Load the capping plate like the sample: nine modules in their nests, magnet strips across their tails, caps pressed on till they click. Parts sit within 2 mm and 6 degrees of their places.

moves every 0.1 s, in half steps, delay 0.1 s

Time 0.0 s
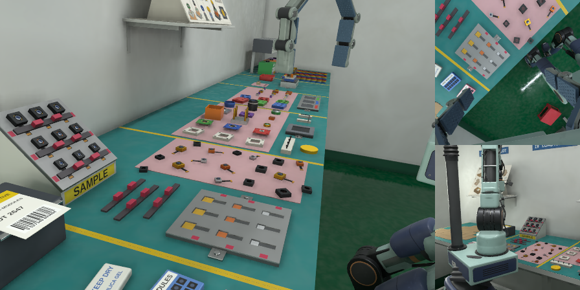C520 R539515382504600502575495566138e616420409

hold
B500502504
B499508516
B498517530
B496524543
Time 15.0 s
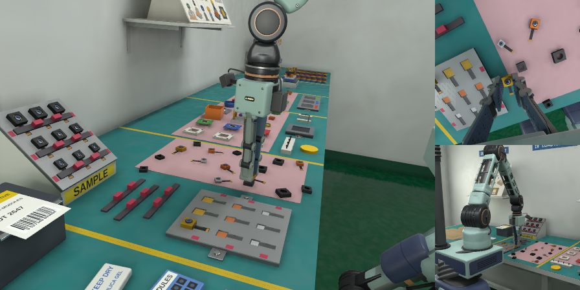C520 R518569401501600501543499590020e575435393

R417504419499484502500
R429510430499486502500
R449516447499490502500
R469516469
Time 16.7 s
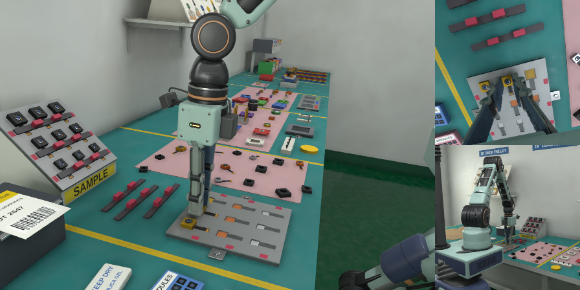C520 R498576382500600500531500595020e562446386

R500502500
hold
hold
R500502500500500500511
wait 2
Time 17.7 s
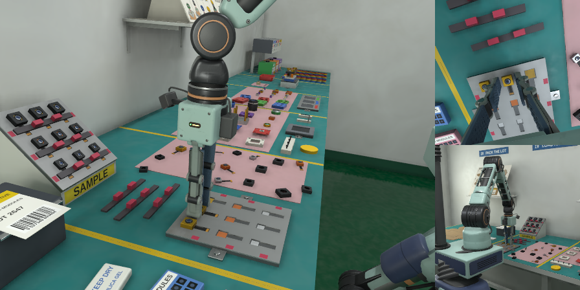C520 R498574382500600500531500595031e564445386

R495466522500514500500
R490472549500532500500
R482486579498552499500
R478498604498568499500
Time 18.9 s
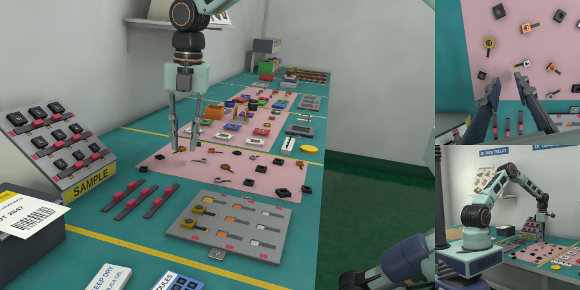C520 R485569445501600500598499479031e553460406

R481516590499560502500
R488518560502540501500
R493514530502520501500
R497510510502508501500
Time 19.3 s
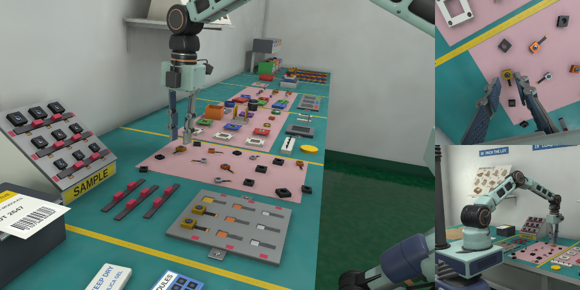C520 R482572459501600499586499449031e549469413

hold
hold
hold
R505502498
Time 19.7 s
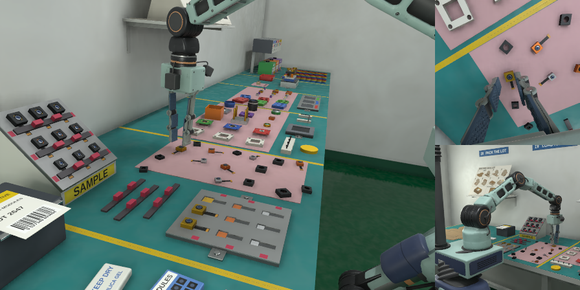C520 R482572459500600500585500448031e549469413

R508506498
R505512498
R501516498
R500518500
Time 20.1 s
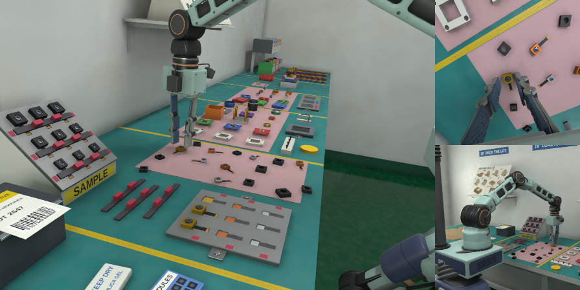C520 R483575459500600500585500448031e549469413

R500514500
R500508500
hold
hold
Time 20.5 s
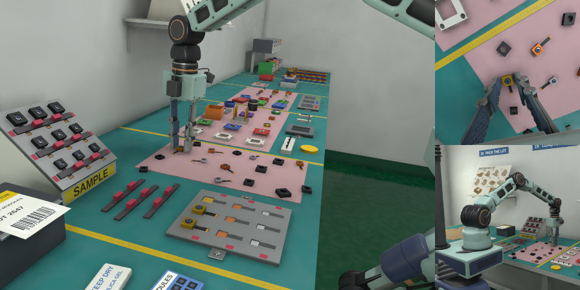C520 R483577459500600500585500448031e548470413

R500500500500500500485
hold
hold
hold
hold
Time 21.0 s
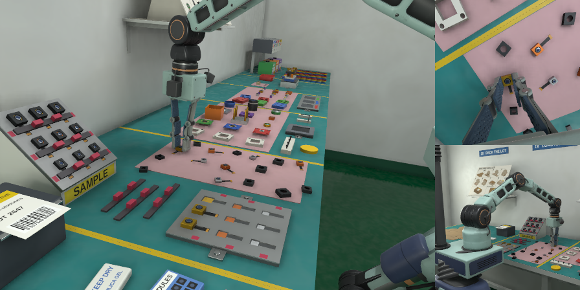C520 R483577459500600500585500448020e548470413

hold
R500500500500500500494
hold
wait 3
R500486500
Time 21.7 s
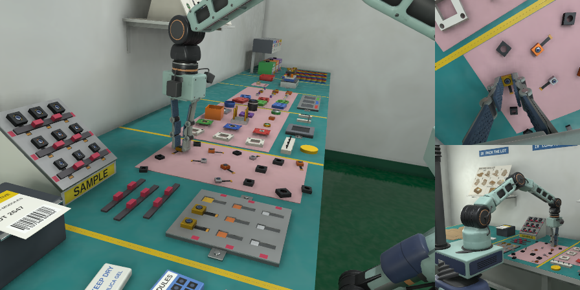C520 R483577459500600500585500448020e548470413

R501470498500498500500
R506462485500488500500
R512466465500472500500
R517480434500448500500
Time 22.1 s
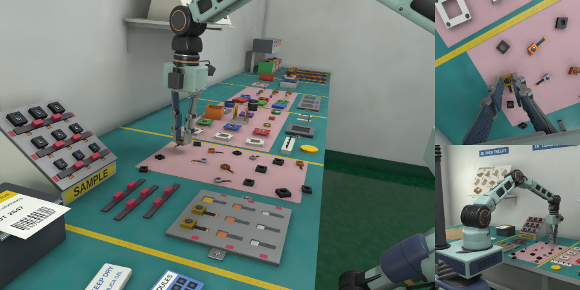C520 R484570455500600500590500457020e551464411

R527492408500426500500
R533500384501412498500
R536500379501406498500
R538500375501402498500
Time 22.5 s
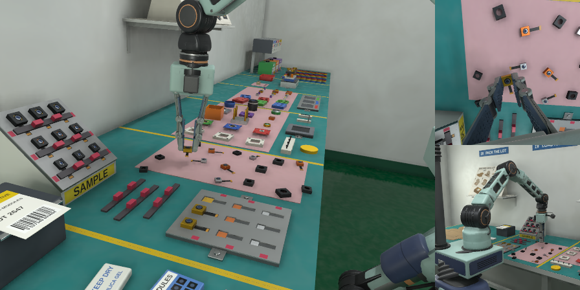C520 R491569433500600501598500518020e558451401

R539498373500398500500
R536500374500400500500
R536504379499404497500
R532510399499422497500
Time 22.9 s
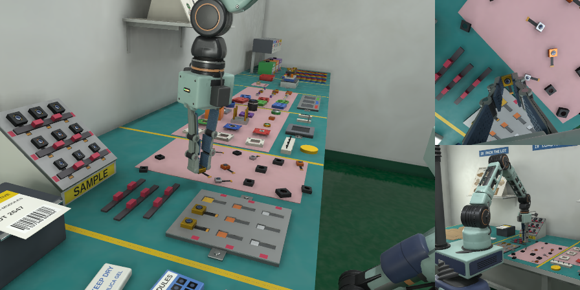C520 R499569405500600501559500581020e565442394

R522516421498440499500
R513516455498464499500
R506512481500482500500
R501506494
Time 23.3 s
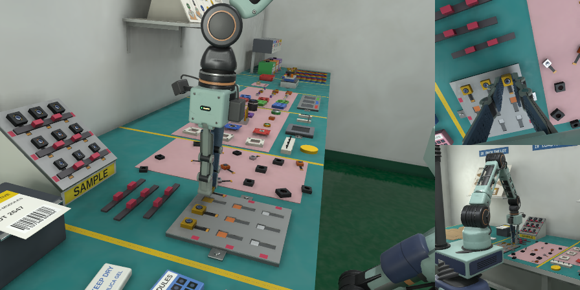C520 R502572394500600500531500595020e566442392

hold
hold
hold
R502508501
R502516501
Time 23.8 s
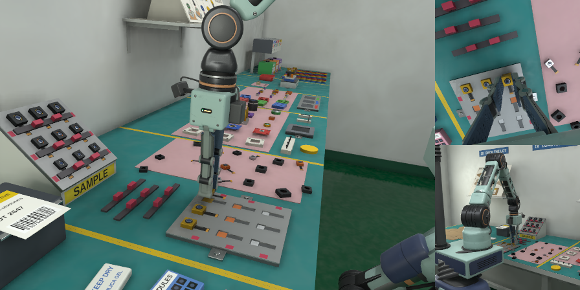C520 R502573394500600500531500595020e566442392

R502516501
R500512500
R500508500
R500508500
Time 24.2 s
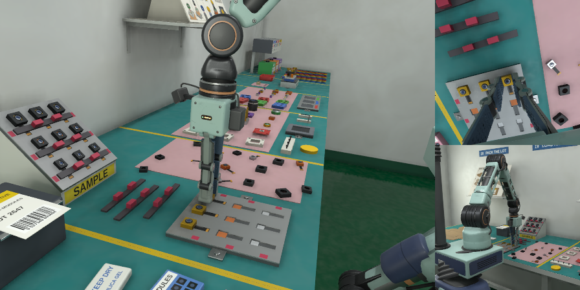C520 R502576394500600500531500595020e564443392

R500504500
R500502500
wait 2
R500502500500500500510
R500502500500500500508
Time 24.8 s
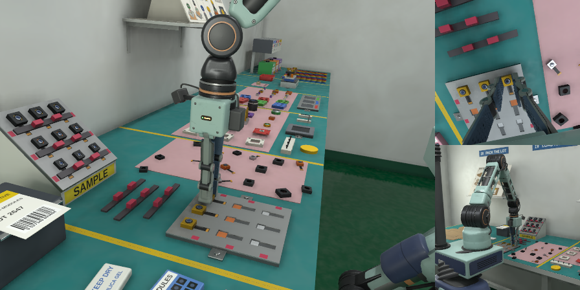C520 R502576394500600500531500595020e564443392

hold
hold
R500492500
R500478500
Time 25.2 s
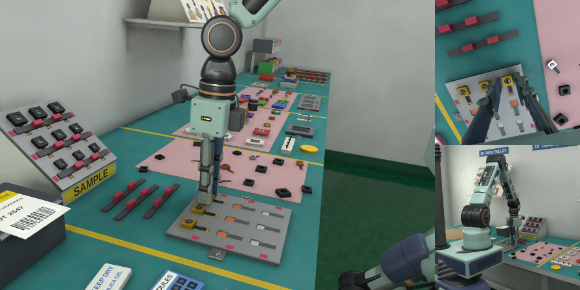C520 R502576394500600500531500595028e565443392

R502468505500504500500
R504466518500508500500
R508474541500516500500
R515488565500526500500e512490516
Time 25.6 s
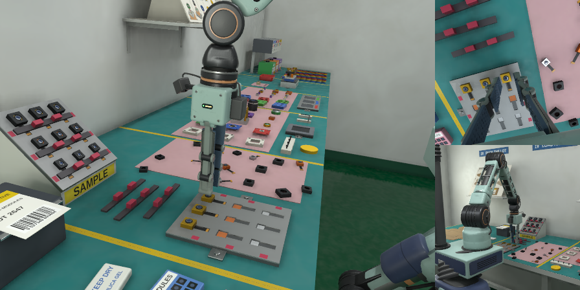C520 R503569396500600500535500594028e568440393

R519498587500536500500e508494523
R520500597500540500500e506496531
R523500601500540500500e504498534
R523502601500542500500e503502533
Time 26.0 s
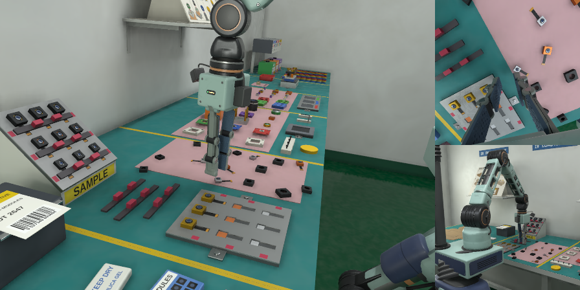C520 R507569415500600500559500581028e570439399

R520508590500538500500
R516514575500530500500
R510516549500520500500
R505514525500510500500
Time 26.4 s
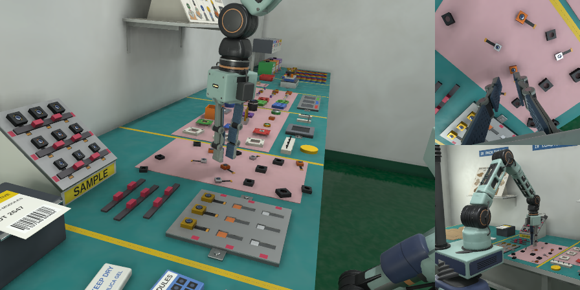C520 R511571433500600500577500563028e569440406

R502510508
hold
hold
hold
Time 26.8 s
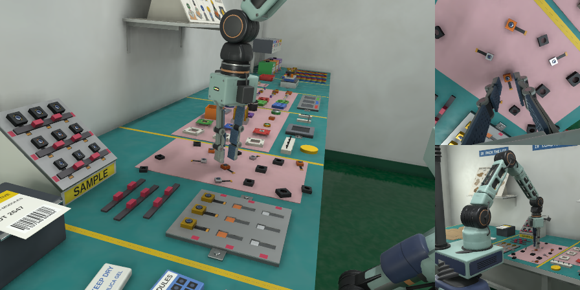C520 R512572435500600500579501561028e569441406

R500510500501502498500
R500520500
R498524499
R500518500
